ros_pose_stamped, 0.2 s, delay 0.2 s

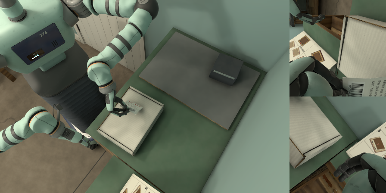R 469 -105 87, 0 0 -100, 91 42 0, 47, tips 13 10 104, 18 69 105, 4 69 105. L 511 109 157, 53 50 -68, -38 86 33, 0, tips 13 -34 104, 18 -40 105, 4 -41 105. Base. Camera 826 -3 925, -36 24 -90, 64 77 -5
right_pose: {position: {x: 0.4687, y: -0.1045, z: 0.0874}, orientation: {x: 0.538, y: 0.843, z: 0.001, w: 0.001}}
right_gripper: {position: 0.0471}
right_thumb: {thumb_x: 0.0129, thumb_y: 0.0096, thumb_z: 0.1043}
right_index: {index_x: 0.0180, index_y: 0.0694, index_z: 0.1050}
right_middle: {middle_x: 0.0037, middle_y: 0.0692, middle_z: 0.1052}
left_pose: {position: {x: 0.5115, y: 0.1094, z: 0.1565}, orientation: {x: -0.130, y: 0.908, z: 0.228, w: 0.326}}
left_gripper: {position: 0.0000}
left_thumb: {thumb_x: 0.0127, thumb_y: -0.0341, thumb_z: 0.1038}
left_index: {index_x: 0.0184, index_y: -0.0402, index_z: 0.1049}
left_middle: {middle_x: 0.0042, middle_y: -0.0414, middle_z: 0.1048}
base: {forward: 0.0000, left: 0.0000, turn_left: 0.000}

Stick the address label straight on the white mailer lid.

right_pose: {position: {x: 0.4686, y: -0.1045, z: 0.0875}, orientation: {x: 0.538, y: 0.843, z: 0.001, w: 0.001}}
right_gripper: {position: 0.0469}
right_thumb: {thumb_x: 0.0132, thumb_y: 0.0094, thumb_z: 0.1042}
right_index: {index_x: 0.0181, index_y: 0.0699, index_z: 0.1049}
right_middle: {middle_x: 0.0037, middle_y: 0.0690, middle_z: 0.1052}
left_pose: {position: {x: 0.5126, y: 0.1016, z: 0.1272}, orientation: {x: -0.127, y: 0.909, z: 0.223, w: 0.327}}
left_thumb: {thumb_x: 0.0167, thumb_y: -0.0481, thumb_z: 0.0978}
left_index: {index_x: 0.0164, index_y: -0.0312, index_z: 0.1009}
left_middle: {middle_x: 0.0042, middle_y: -0.0344, middle_z: 0.1008}
base: {forward: 0.0000, left: -0.0002, turn_left: 0.000}
